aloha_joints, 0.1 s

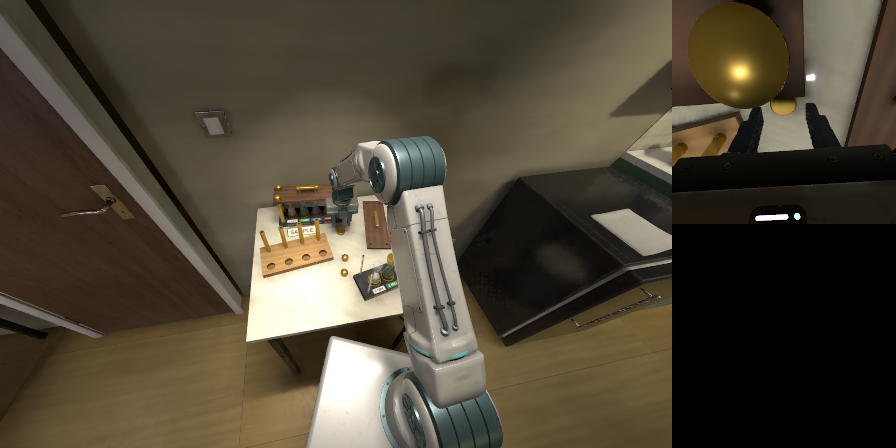R joints -26 43 4 90 -5 45 13, 573 274 54, 5 2 -100, 33 -94 0, 47. Torso joints 503. Base. Head 13 48. Camera 1 167 693, 65 15 -74, 22 -98 0
[-0.447, 0.750, 0.069, 1.563, -0.081, 0.781, 0.219, 0.43, 0.503, 0.000, 0.000, 0.000, 0.219, 0.836]

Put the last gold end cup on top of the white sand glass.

[-0.449, 0.769, 0.067, 1.569, -0.083, 0.752, 0.224, 0.43, 0.503, 0.000, 0.000, 0.001, 0.219, 0.836]
